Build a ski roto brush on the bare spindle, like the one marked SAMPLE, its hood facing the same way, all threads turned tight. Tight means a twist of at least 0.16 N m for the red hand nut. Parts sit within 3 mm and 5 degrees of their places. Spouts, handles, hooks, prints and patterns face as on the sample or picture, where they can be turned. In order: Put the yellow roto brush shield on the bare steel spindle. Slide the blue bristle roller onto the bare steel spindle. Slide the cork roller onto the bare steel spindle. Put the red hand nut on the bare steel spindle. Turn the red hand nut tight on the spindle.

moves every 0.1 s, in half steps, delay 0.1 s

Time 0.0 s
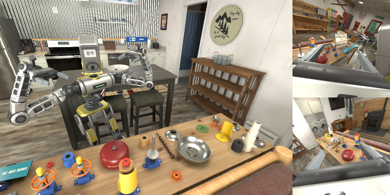C527 R386565421593521470470495405110e318619413 L467549488453513413412492546110e511612544

hold
R500496500 L500496500
R500484500e500484500 L500484500e500484500
R500468500e500468500 L500468500e500468500
R500454500e498454500 L500454500e500454500
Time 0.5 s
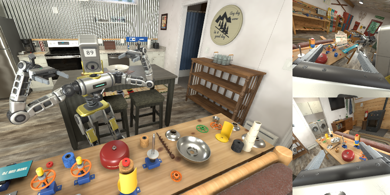C527 R386562421593521470470495405110e317617413 L467547487453513413412492546110e511610544

R500450500e496450502 L500452500e500452498
R500450500e498450502 L500450500e500450498
R500454500e500454500 L500452500e500452500
R500458500e502458498 L500456500e500456502
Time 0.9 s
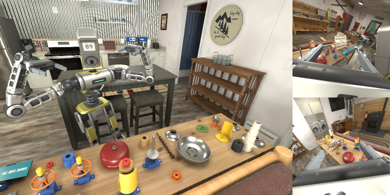C527 R386550421593521470470495405110e317604414 L467535488453513413412492546110e511597544

R500460500e502460500 L500460500e500462500
R500458500e500458500 L500458500e500458500
R500460500e502460500 L500462500e500462502
R500472500e506474499 L500472500e500472504
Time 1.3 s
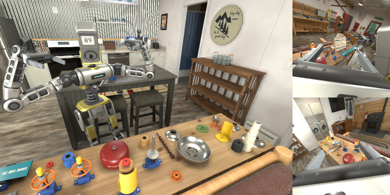C527 R386542421593521470470495405110e317597414 L467527488453513413412492546110e511590544

hold
R500498500
hold
hold
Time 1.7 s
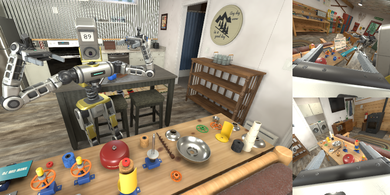C527 R386540421593521470470495405110e318594413 L467525487453513413412492546110e511587544

hold
B501500500
B508500497
B520500491
B535500484
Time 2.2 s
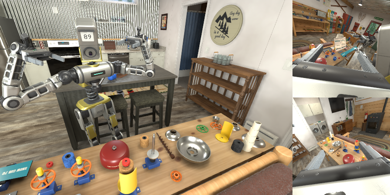C527 R386540421593521470470495405110e318594413 L467524487453513413412492546110e512587543

B547499479
B556499476
B560498475
B559498474
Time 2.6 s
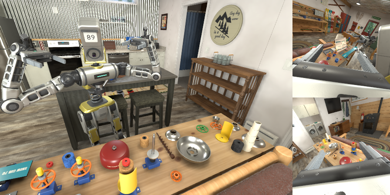C527 R394540408591521464464495407110e325594404 L478524469448513415415492551110e526587523

B555499476
B547499479
B535499485
B521500491
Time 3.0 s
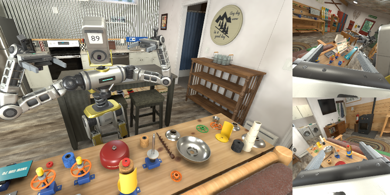C527 R403540391588521458458495409110e334594392 L492525446442513420419492557110e543587496

hold
hold
hold
hold
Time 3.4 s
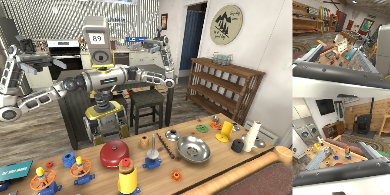C527 R405540387588521457457495410110e336594389 L494525441441513420420492559110e547587490

hold
hold
hold
hold
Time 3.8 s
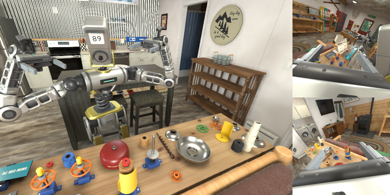C527 R404540387588521456457495410110e335594389 L494524441441513420419492559110e546587490

L508506499502498500500
L518516500506496501495
L536528500510490499500
L553540498516486500495
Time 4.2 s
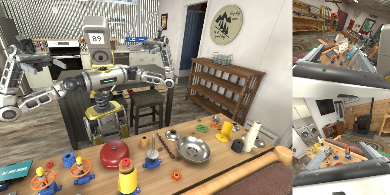C527 R405540387588521456457495410110e335594389 L497527441443515419418490556105e547588492

L571554496520480500500
L583566497524478501495
L589570498524476499500
L589570498524474499495
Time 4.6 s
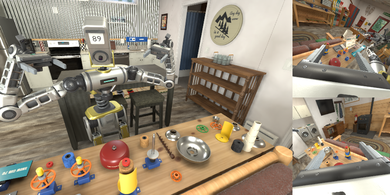C527 R405540387588521457457495410110e335594389 L515541440457529415410481539095e548594504

L589570498524472501500e497520548
L589568498524472501494e495518542
L591568498522470500500e494518540
L591570500522470500495e493514542
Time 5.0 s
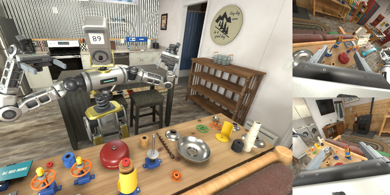C527 R405540387588521457457495410110e335594389 L532554440472542414405476519084e547598512

L591570500520470500500
L591568500520470498495
L589568500518468498500
L589568500516468500494
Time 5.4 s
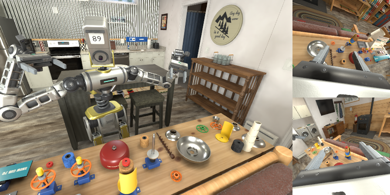C527 R405540387588521457457495410110e335594389 L551569440491555417403475494074e545600520

L591568500516468500500
L592566502516468498495
L590566502516466498500
L588566502514466498495e496512500
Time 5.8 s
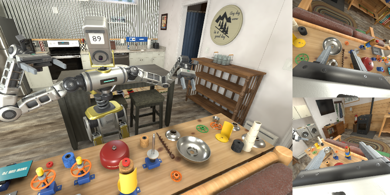C527 R405540387588521457457495410110e335594389 L571584441510565425408478468063e544601525

L590566502512466497500
L590566502510466497494
L590566502510466497500
L588566502511466495495
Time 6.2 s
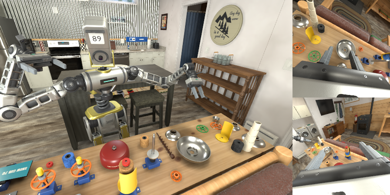C527 R405540387588521456457495410110e335594389 L590598441529571436418483445052e544603525

L588564502509466495500
L588562504509464493495
L590562504507464493500
L588564502507466493494
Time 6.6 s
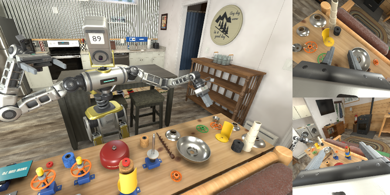C527 R405540387588521456456495410110e335594389 L610612442546574451435491425042e544605520

L588562502505466493500
L584558501505466491497
L574552502503470490500
L560542501503476492500
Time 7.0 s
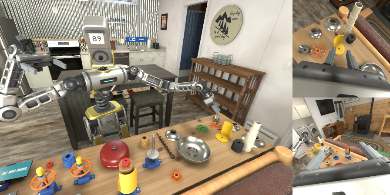C527 R405540387588521456456495410110e335594389 L630627444562572469457498410033e544606507

L540528499501484494500
L524514499500490496500e502490482
L512506499500494498500e503490494
hold
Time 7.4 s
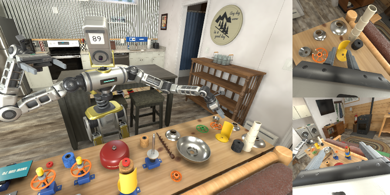C527 R405540387588521456456495410110e335594389 L636631444566571476465501406033e544605502

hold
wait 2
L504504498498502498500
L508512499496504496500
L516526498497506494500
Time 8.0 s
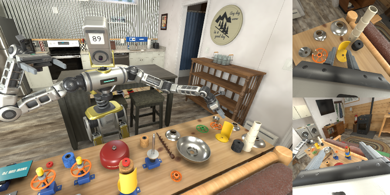C527 R405540387588521456456495410110e335594389 L637632444567570475465500406033e544604502

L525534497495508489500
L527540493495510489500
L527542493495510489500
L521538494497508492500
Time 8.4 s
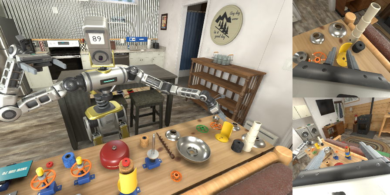C527 R405540387588521456457495410110e335594389 L641638443569565469460500408033e544606501

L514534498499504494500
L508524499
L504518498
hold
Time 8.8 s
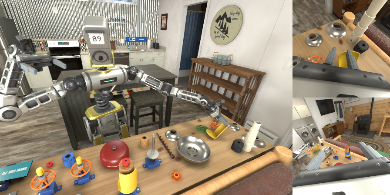C527 R405540387588521456456495410110e335594389 L645646442571561466456500410033e543606496

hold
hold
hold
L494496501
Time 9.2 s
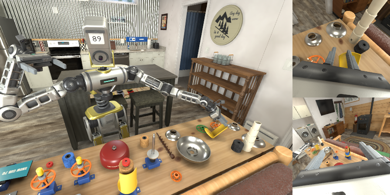C527 R405540387588521456457495410110e335594389 L645647442571561466456500410033e543606495

L486492500
L476488501
L470486501
L466486502
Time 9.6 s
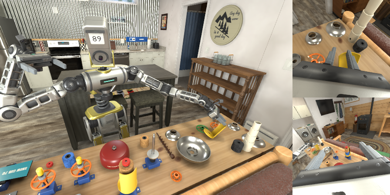C527 R405540387588521457457495410110e335594389 L640644442571561466456501410033e542610503

L466486502
L466490502
L468492502
L470496503
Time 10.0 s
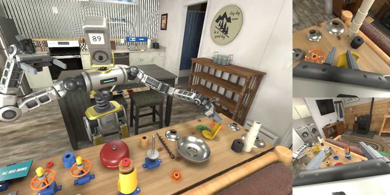C527 R405540387588521457457495410110e335594389 L634642443571561466456500410033e541612509

L472496501
L476492501
L478484500500500502509
L480474498500498504500
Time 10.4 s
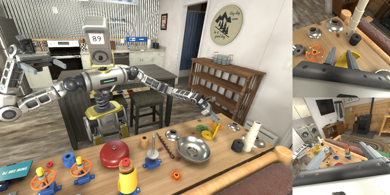C527 R405540387588521457457495410110e335594389 L628640443571561466456500410033e540614515

L481470494502492504540
L478478483505484511535
L475492475506480515523
L478496477505480513500e506488460
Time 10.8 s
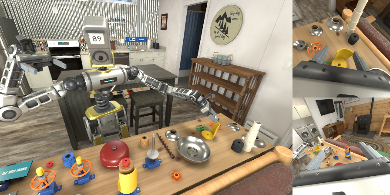C527 R405540387588521456456495410110e335594389 L623635441570566473464500407090e541613513

L483498486503486508500e507486475
L493498495502492504500
hold
hold
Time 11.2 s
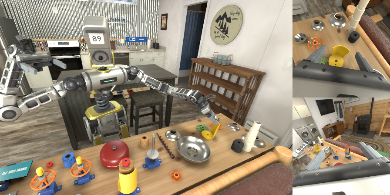C527 R405540387588521456456495410110e335594389 L620635438568570480473500404094e542611507

hold
L502510498504500502500
L509520495506498505500e504490484
L517534492509496507500e507478471
L523544491511496507500e506472460
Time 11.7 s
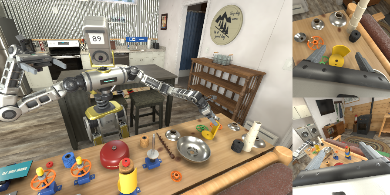C527 R405540387588521456456495410110e335594389 L621637437567572482473501404094e542610505

L521544492509496507500e503478460
L517540496e501488472
L510530497e502492486
L506522499500500500500e501496492
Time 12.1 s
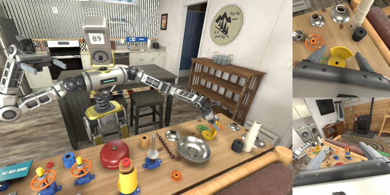C527 R405540387588521456456495410110e335594389 L626647436564576489476506403094e543605497

L502512500
hold
hold
hold
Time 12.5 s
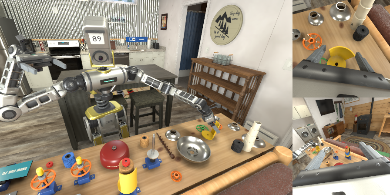C527 R405540387588521456457495410110e335594389 L626649436564576489476506403094e543605496

L500500500500500500460
L500500500500500500460
L500500500500500500460
L500500500500500500490
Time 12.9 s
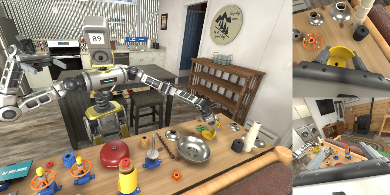C527 R405540387588521456456495410110e335594389 L626649436564576489476506403068e543605496

R500506500 L500494500500500500490
R498514498500498502500 L500486500500500500490
R495530493502496504500 L498466498
R491550489503494508500 L494448495500502500500
R486570482503492510495 L481434490500506502500
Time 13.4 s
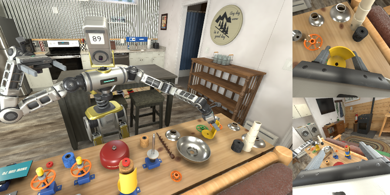C527 R404543387588523458458495409110e337597389 L626646436564576489476506403068e544604497

R481584476505490513500 L462430480500510502500
R481594474504488515500e524588533 L441432467500516502500
R485600474504488515497e505584561 L423444455500522504500
R488602481504488517494e491576578 L413452452500524504500
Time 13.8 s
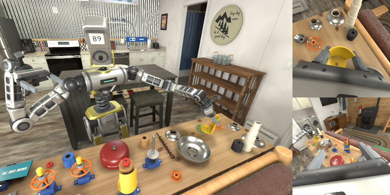C527 R401560382588531465465494406105e344614392 L618632431562577484468506405068e546601500

R492602485504488517500e484562587 L411456450498526504500
R493604487506488517497e477548596 L411456450498526504500
R495604489506488517500e473532600 L409456449498526504500
R497604492504488517497e480524590 L407456447498526502500
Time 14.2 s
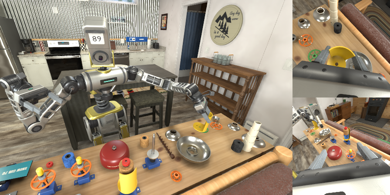C527 R399583378587542475475494403096e341628410 L600622421556578472451504413068e546600501

R499606494504488517500e485518579 L409456449498526502500
R502606498504488517497e488512569 L409456449498526500500
R502604502504488517500e497512558 L409456449496526500500
R502604504504488517497e507514549 L409454447496526500500
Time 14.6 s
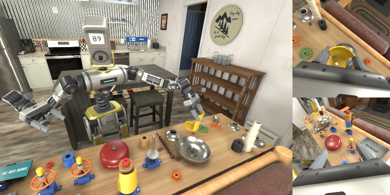C527 R399605377583553484485495401090e337633428 L580612410549578460435502424068e546598497

R502604504506486517500 L409454449496524500500
R502604504506488515500 L409454449494524499500
R500602502504488515500 L409456449494526499500
R498592500504488515496 L409454449494526497500
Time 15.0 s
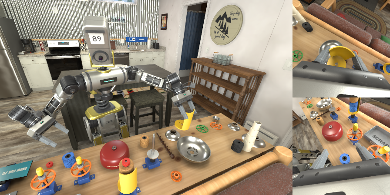C527 R399628378578563494495497400087e339635437 L560602399542576449422500437068e544596489

R494578497503490512500 L409454449494524497500
R494558495501494510500 L417458454494522497500
R496538496501496506500 L428462462494520497500
R498520498502498504500 L445472472496516498500
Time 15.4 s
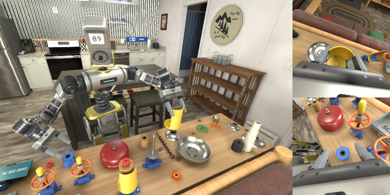C527 R399646377572570502503499400083e339635440 L539592387532572439411500454068e541592477

L464482480498510498500
L483490490498506500500
L494496497
hold
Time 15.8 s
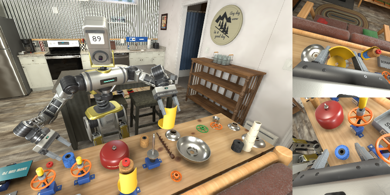C527 R398648377571571502503500400083e339635440 L533588383528571435408500460068e539590474

hold
hold
hold
R500510500 L493500493
R500520502 L481500486
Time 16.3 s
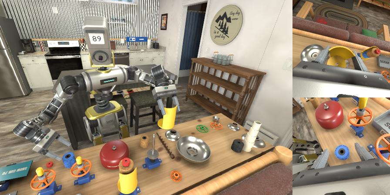C527 R398648377571571502503500400083e339635440 L533588383528571435408500460068e539591474

R498538504500502500500 L465500474
R497550506 L454500465
R500550504 L446502460500498500500
R504542502 L448504462
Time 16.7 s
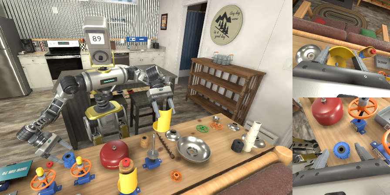C527 R398656378571571502502500400083e340636444 L524588377528571435408500460068e536589468

R504532500 L463514472
R504522500 L480522484
R502512500 L491528493
L496528498
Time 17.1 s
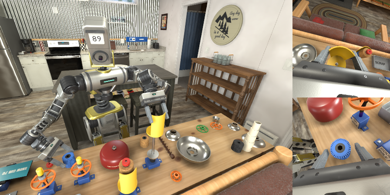C527 R399663378571571502502500400083e342637446 L518592372529571436409500459068e531589462

L498530500
L500532502
L500532500
L502532500
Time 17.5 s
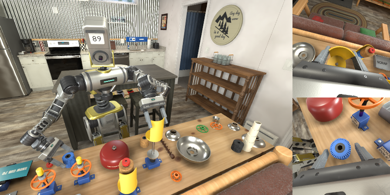C527 R399663378571571502502500400083e342638446 L517599371529571435409500459068e531594463

L500546500
L500558500
L500568500
L500572502
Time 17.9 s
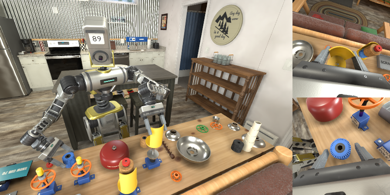C527 R399663378571571502502500400083e342638446 L517609371529571435409500459068e532599465

L500572502
L500568500
L500554500
L500538500
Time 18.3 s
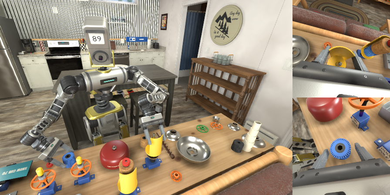C527 R399663378571571502502500400083e342638446 L517624371529571435409500459068e531606469

L500524500
L500518500
hold
hold
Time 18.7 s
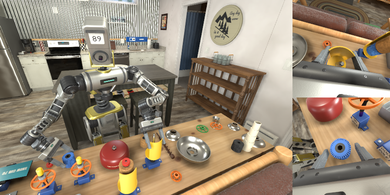C527 R399663378571571502502500400083e342638446 L517629371529571435409500459068e530609470

hold
R500500500500500500460 L500502500500500500520
R500500500500500500460
R500500500500500500460 L500500500
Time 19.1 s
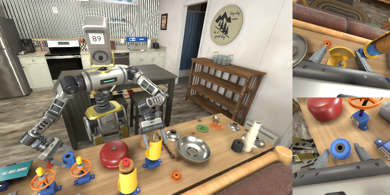C527 R399663378571571502502500400064e342638446 L517630371529571435409500459088e530610470

R500500500500500500490
R500496500500500500490 L500494504
R500486500500500500490 L497488510
R500468500e499500494 L492476521
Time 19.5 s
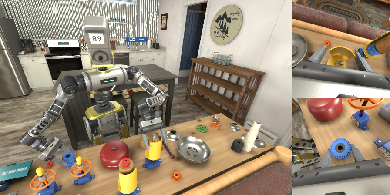C527 R399662378571571502502500400057e342637446 L517629372529571435409500459088e531609470

R500448500e495498487 L484462536
R502426498500502500500 L488456551500502500500
R504408498 L497456564500504500500
R513400495500504500500 L516466576500508500500
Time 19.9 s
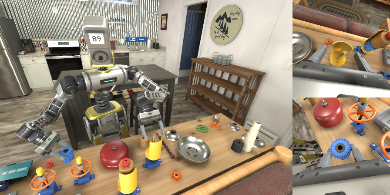C527 R399650378571571501501500400057e341637443 L515621381528570435408500460088e533608473

R519398488500508500500 L533480584500512500500
R531402479500512498500 L546490590502514500497
R542410468500514498500 L550492592502516500500
R553420460500518498500 L550494592500516500500
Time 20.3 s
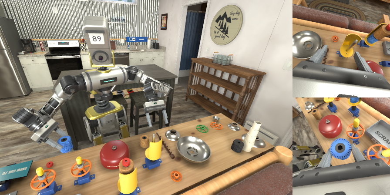C527 R404628375570571496495500400057e337633430 L522616399522571433405500468085e542606491

R567432455500524500500 L552494592500516500500
R579446461500526500500 L552492594502516500500
R590458470500526498500e508446412 L552492594502516500500
R591468480498524498500e511442419 L546494588500514500496
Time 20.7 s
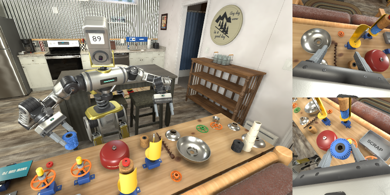C527 R419615366568571485478500402057e336623409 L533615419514571431402500480085e546600519

R584478491498522498500e508432428 L542494575500512500500
R577486497500518498500e505416434 L539494569500510500500
R568490500500516498500e517426440 L532496558500508500500
R562492503500516498500e546476445 L525496545500508500500
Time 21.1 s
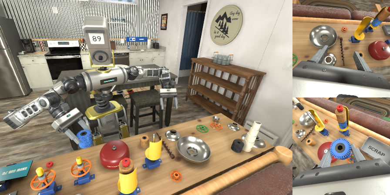C527 R437610364565571474464500407057e338607393 L541613436508570430401500489081e541586544

R560494507500516498500e574520450 L522498537502508500500
R567494510500516500500 L520498534
R583490517500520500500 L515500530500504500500
R594488527500526500500 L512500519
